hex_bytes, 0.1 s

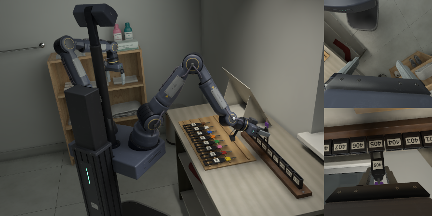R 448 820 1376, 85 49 18, -21 1 98, 39. L -346 683 1899, 0 100 0, -84 0 54, 110. Base. Camera 955, -3 43 90, 100 8 0

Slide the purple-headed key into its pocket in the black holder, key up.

84C7FF82E800800800BB4800800800800800800000800800800
